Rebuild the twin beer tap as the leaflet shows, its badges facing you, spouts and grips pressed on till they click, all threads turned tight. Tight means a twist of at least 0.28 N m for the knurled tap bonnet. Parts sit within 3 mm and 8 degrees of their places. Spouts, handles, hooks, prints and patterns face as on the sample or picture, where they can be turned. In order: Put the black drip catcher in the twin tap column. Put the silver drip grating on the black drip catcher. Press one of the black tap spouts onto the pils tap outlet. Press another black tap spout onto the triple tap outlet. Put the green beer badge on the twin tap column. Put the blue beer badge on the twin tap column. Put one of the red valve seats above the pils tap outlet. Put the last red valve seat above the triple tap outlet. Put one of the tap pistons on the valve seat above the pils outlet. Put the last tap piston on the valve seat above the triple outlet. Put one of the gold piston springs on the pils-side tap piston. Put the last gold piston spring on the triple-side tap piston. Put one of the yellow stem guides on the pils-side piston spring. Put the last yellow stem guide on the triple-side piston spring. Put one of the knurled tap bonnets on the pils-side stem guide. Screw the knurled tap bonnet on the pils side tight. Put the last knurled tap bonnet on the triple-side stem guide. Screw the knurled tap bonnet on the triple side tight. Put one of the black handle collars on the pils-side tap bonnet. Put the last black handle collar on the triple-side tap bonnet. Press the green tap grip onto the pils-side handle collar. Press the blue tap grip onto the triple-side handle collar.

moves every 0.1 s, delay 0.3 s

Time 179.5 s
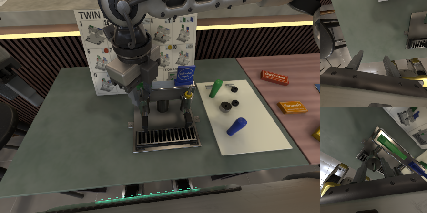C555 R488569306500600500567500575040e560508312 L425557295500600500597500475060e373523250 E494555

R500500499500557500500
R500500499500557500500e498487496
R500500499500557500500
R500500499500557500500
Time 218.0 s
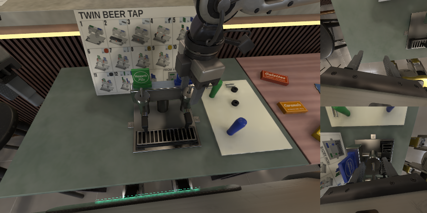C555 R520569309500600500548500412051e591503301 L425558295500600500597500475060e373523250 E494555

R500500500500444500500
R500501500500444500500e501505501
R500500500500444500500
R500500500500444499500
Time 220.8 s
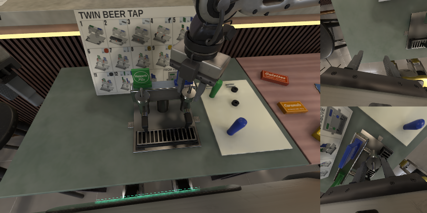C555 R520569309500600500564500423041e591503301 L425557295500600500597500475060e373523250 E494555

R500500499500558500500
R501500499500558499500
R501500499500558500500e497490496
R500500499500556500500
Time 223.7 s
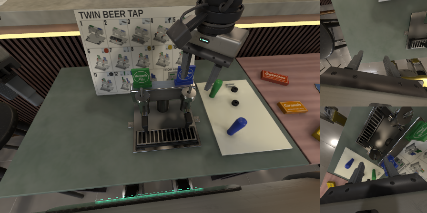C555 R526557311500600501415499552055e596488289 L425557296500600500597500475060e373523250 E494555

R538534512500469500494
R538534513500469500500
R538534513501469500500
R538534513501469500500e520530486
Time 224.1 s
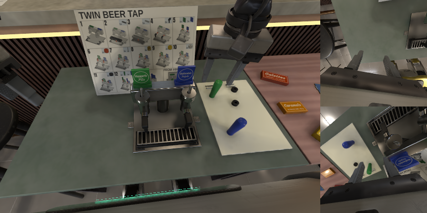C555 R543567317500600500400500508053e609500285 L425558295500600500597500475060e373523250 E494555

R538533513500469500500e516527487
R538533513500469499500e514526487
R537533512500469499500e512524488
R533532511501473500500e509517489
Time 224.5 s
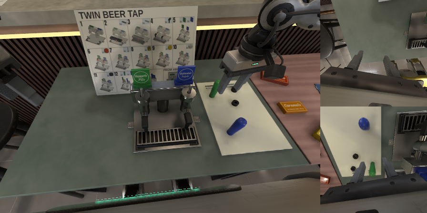C555 R560581322499600500407499464049e617513279 L425558295500600500597500475060e373523250 E494555

R527529510501478500500
R516522506500486500500
R507515502500494500500
R501508500
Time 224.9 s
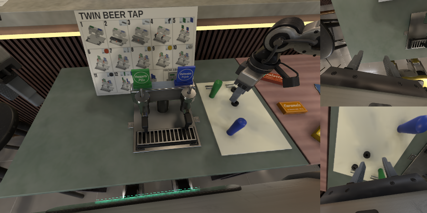C555 R574595327500600500429500429049e621520275 L425558295500600500597500475060e373523250 E494555

hold
hold
hold
hold
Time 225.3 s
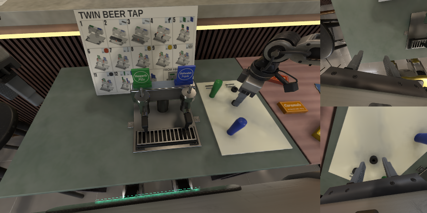C555 R577601328500600500436500423049e621521276 L425557295500600500597500475060e373523250 E494555

R500504501
R500509501
R500512501
R499511500
R500507500
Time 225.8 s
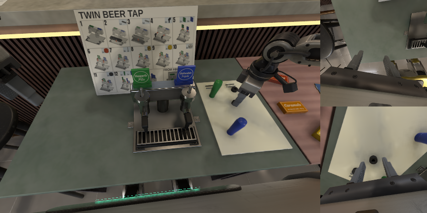C555 R577602328500600500436500423049e621522276 L425557296500600500597500475060e373523250 E494555

R500502500
hold
R500500500500499500474
R500500500
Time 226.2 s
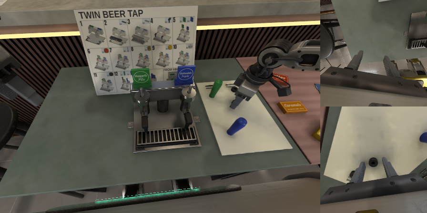C555 R577606328500600500436500423049e620522277 L425557295500600500597500475060e373523250 E494555

hold
hold
R500499500
R500494500
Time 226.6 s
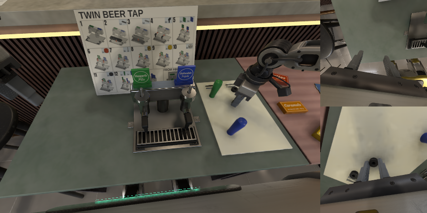C555 R577605328500600500436500423025e620522277 L425557295500600500597500475060e373523250 E494555

R500486500
R499473500
R497460499500499500500
R493452498500497500500
R488449497500495500500
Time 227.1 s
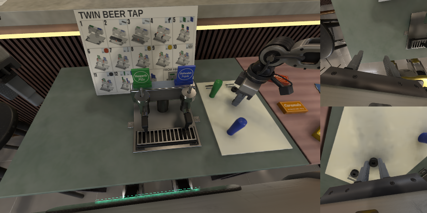C555 R577601328500600500436500423025e621521275 L425557295500600500597500475060e373523250 E494555

R481450495500492500500
R474453494499489499500
R467459492499486499500
R461466491500484500500e484478518
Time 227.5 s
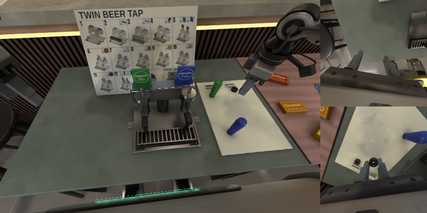C555 R573581327500600501441500420025e621517274 L425557295500600500597500475060e373523250 E494555

R458474489500482500500e482478519
R457480489500482500500e479480521
R456485489499481500500e476483523
R455487490499481501500e475484522
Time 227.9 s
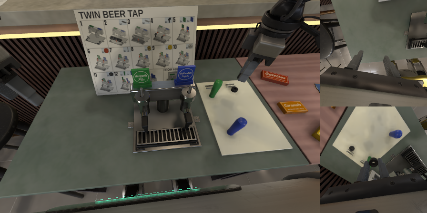C555 R559564324500600501459501409025e615508281 L425557296500600500597500475060e373523250 E494555

R455489489500481501500e472485522
R456488489500482501500e471485520
R457488489500482500500e467486520
R456488490500482500500e465487519
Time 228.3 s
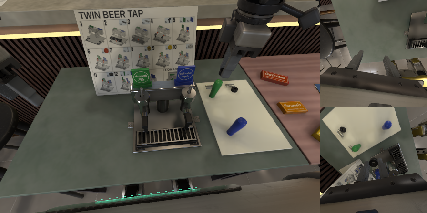C555 R540558319500600500486500401025e604501291 L425557295500600500597500475060e373523250 E494555

R456488489500481500500e463488517
R456488489500481501500e462489515
R456489489499481501500e461490513
R456489489499482500500
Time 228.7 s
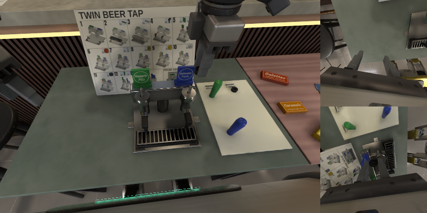C555 R521553314501600500513500401025e589495299 L425558295500600500597500475060e373523250 E494555

R456490489500482500500
R458494490500482501500
R466509492500485501500
R475523494500489500500
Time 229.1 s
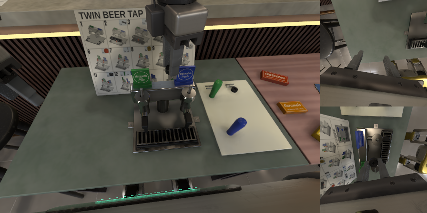C555 R502548310501600500540499408025e571492304 L425558295500600500597500475060e373523250 E494555

R487525497
R496518499
R500510500
hold
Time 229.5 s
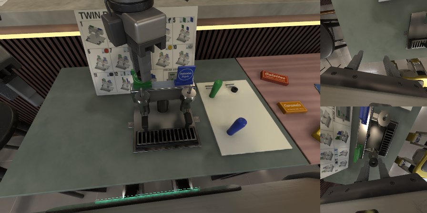C555 R489553306501600500558499418025e560495307 L425558295500600500597500475060e373523250 E494555

hold
hold
hold
hold
